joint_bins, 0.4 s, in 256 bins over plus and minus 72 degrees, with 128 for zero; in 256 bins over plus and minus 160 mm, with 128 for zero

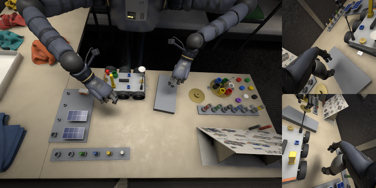R joints 102 41 -106 87 113 -48 -22, 600 -130 164, 0 0 -100, 49 87 0, 65, tips 15 9 125, 23 89 125, 6 88 125, -10 40 65, -21 39 59. L joints 116 64 -123 127 67 -47 47, 479 210 133, 0 -1 -100, -91 42 0, 32, tips 15 -23 124, 24 -70 125, 6 -70 125, -10 -40 66, -21 -39 60. Torso joints 701. Base. Camera 883 -7 744, -46 6 -89, 1 100 6

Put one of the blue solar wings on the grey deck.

129 123 118 111 112 137 165 182 128 125 128 128 127 128 128 128 128 128 128 129 128 128 128 128 128 128 128 128 128 128 85 128 128 128 128 128 128 128 128 128 128 128 128 128 128 128 129 128 128 128
